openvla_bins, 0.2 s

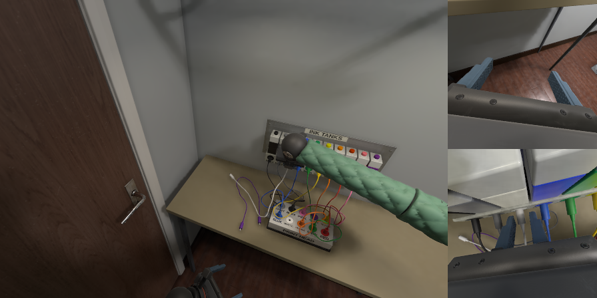R 284 68 925, 20 39 90, 92 25 -31, 26. L 21 476 766, 74 8 67, 52 55 -65, 100. Base. Camera 1673, 0 -76 -65

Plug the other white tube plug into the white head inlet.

125 126 117 128 128 128 59 128 128 128 128 128 128 232 128 128 128
